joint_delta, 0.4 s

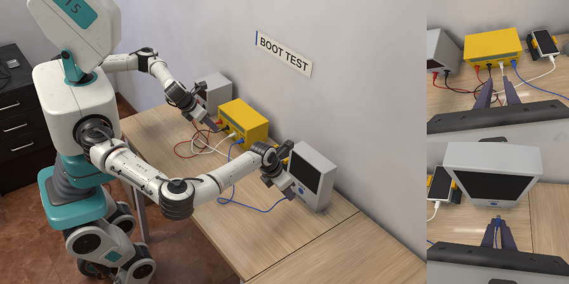R joints 89 71 -92 89 -99 59 18, 583 -452 85, 47 2 -88, 3 -100 0, 15. L joints 83 3 -85 98 -133 101 96, 507 -40 113, 58 7 -81, 13 -99 0, 30. Torso joints 332. Base. Camera -68 -1217 1109, 34 69 -63, 90 -44 0

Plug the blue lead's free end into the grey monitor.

R465434500420524456429490 L500500500501500500500500
